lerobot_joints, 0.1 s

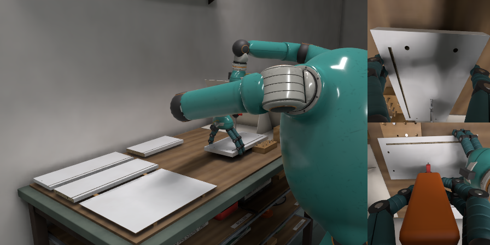R joints 103 59 -68 103 95 -93 -30, 492 -137 213, 10 1 -100, -13 99 0, 35, tips 0 -26 145, 12 27 147, -12 26 146. L joints 88 29 -68 89 -102 81 81, 471 -47 48, 1 -18 -98, 100 10 -1, 126, tips 0 77 144, 12 -78 145, -12 -77 145. Torso joints 451. Base. Camera -387 979 480, 71 -66 -24, -68 -73 -3
{"right_j1.pos": 103.2, "right_j2.pos": 59.2, "right_j3.pos": -68.0, "right_j4.pos": 103.2, "right_j5.pos": 95.0, "right_j6.pos": -92.6, "right_j7.pos": -30.2, "right_grip.pos": 28, "right_thumb_x.pos": 0.0, "right_thumb_y.pos": -26.1, "right_thumb_z.pos": 144.7, "right_index_x.pos": 11.5, "right_index_y.pos": 26.5, "right_index_z.pos": 146.5, "right_middle_x.pos": -11.5, "right_middle_y.pos": 26.0, "right_middle_z.pos": 146.4, "left_j1.pos": 87.9, "left_j2.pos": 29.3, "left_j3.pos": -67.9, "left_j4.pos": 88.6, "left_j5.pos": -102.2, "left_j6.pos": 80.8, "left_j7.pos": 81.3, "left_grip.pos": 100, "left_thumb_x.pos": 0.0, "left_thumb_y.pos": 77.4, "left_thumb_z.pos": 143.6, "left_index_x.pos": 11.5, "left_index_y.pos": -77.8, "left_index_z.pos": 144.8, "left_middle_x.pos": -11.5, "left_middle_y.pos": -76.6, "left_middle_z.pos": 145.0, "t1.pos": 451.0, "forward.pos": 0.0, "left.pos": 0.0, "turn_left.pos": 0.0}

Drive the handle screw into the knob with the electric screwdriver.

{"right_j1.pos": 102.7, "right_j2.pos": 59.1, "right_j3.pos": -68.1, "right_j4.pos": 103.3, "right_j5.pos": 94.5, "right_j6.pos": -92.2, "right_j7.pos": -30.1, "right_grip.pos": 16, "right_thumb_x.pos": 0.0, "right_thumb_y.pos": 6.7, "right_thumb_z.pos": 129.3, "right_index_x.pos": 11.5, "right_index_y.pos": -2.4, "right_index_z.pos": 135.5, "right_middle_x.pos": -11.5, "right_middle_y.pos": -1.9, "right_middle_z.pos": 135.4, "left_j1.pos": 87.8, "left_j2.pos": 29.4, "left_j3.pos": -67.9, "left_j4.pos": 88.6, "left_j5.pos": -102.3, "left_j6.pos": 80.7, "left_j7.pos": 81.3, "left_grip.pos": 97, "left_thumb_x.pos": 0.0, "left_thumb_y.pos": 63.4, "left_thumb_z.pos": 148.3, "left_index_x.pos": 11.5, "left_index_y.pos": -67.3, "left_index_z.pos": 148.9, "left_middle_x.pos": -11.5, "left_middle_y.pos": -66.7, "left_middle_z.pos": 148.6, "t1.pos": 451.1, "forward.pos": 0.0, "left.pos": -0.1, "turn_left.pos": 0.0}
